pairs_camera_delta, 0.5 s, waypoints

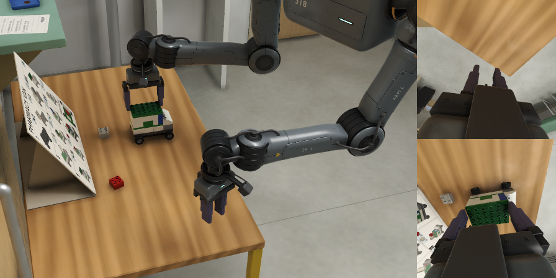R -203 -113 1864, -3 79 62, 96 -16 25, 94. L 12 185 1479, -3 79 62, 73 -40 55, 33. Base. Camera 1183, 3 -79 -62

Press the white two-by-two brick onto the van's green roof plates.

R: position x=-28 y=-14 z=-18 rotation rx=+0.1 ry=+0.0 rz=+0.0 grip=-40 | L: position x=+0 y=+0 z=+0 | base forward=+0 left=+0 turn_left=+0.0
